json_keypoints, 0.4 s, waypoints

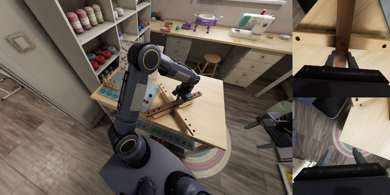R 406 -260 232, 0 0 -100, 75 66 1, 70. L 489 93 92, 0 0 -100, 49 87 0, 36. Base. Head 37 54. Camera 31 44 673, 47 36 -81, 61 -80 0
{"right": {"points": [405.9, -260.0, 352.1, 372.7, -289.2, 231.9, 439.9, -229.9, 232.3]}, "left": {"points": [489.1, 92.8, 212.3, 503.1, 117.0, 92.4, 475.7, 68.7, 92.3]}, "base": [0.0, 0.0, 0.000], "head": [0.651, 0.936]}

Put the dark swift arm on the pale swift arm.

{"right": {"points": [405.9, -260.0, 352.1, 372.6, -289.3, 231.9, 439.9, -230.0, 232.3]}, "left": {"points": [489.6, 92.7, 196.3, 494.7, 101.7, 76.4, 484.7, 84.2, 76.3]}, "base": [0.1, -0.2, 0.000]}
